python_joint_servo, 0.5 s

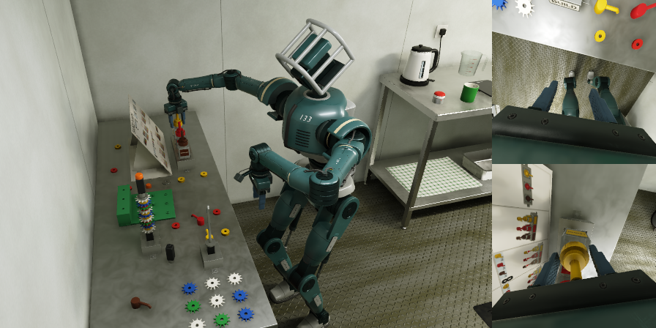R joints 59 84 -68 53 -88 81 -129, 339 -711 133, -1 -1 -100, -99 -13 1, 57. L joints 95 37 -97 125 -89 84 -107, 343 102 190, 0 0 -100, -25 -97 0, 60. Torso joints 432. Base. Camera 982 1118 1157, -41 -72 -56, -87 50 0
right.servo_j([1.037, 1.459, -1.191, 0.919, -1.541, 1.419, -2.256])
right.gripper.move(0.057)
left.servo_j([1.665, 0.647, -1.702, 2.178, -1.555, 1.463, -1.866])
left.gripper.move(0.060)
torso.move(0.432)
base.move(0.000, 0.000, 0.000)

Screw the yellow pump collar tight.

right.servo_j([1.033, 1.459, -1.187, 0.917, -1.537, 1.419, -2.140])
right.gripper.move(0.040)
